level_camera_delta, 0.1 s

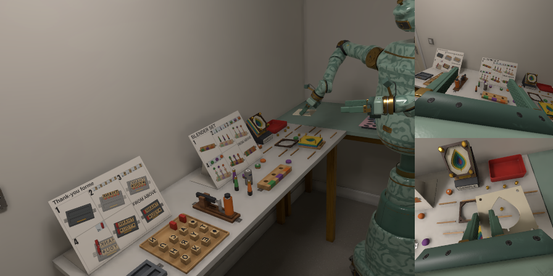R 494 652 1896, -52 78 36, 57 0 82, 23. L 470 403 1180, -88 7 46, 47 11 88, 110. Base. Camera 837, -5 37 93, 99 12 0

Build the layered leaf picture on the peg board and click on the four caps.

R504512485500500500497 L500500500 B500500500
